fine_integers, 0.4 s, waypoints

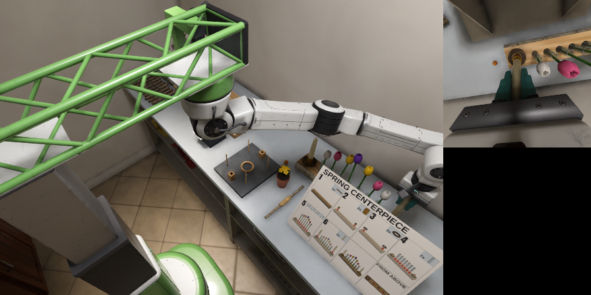R 766 -469 196, 0 0 -100, 0 100 0, 20. Base. Camera 51 -472 1057, 35 55 -76, 79 -61 -8
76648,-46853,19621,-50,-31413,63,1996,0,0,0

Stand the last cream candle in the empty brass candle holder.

76653,-46940,18858,-37,-31371,98,1220,0,4,0
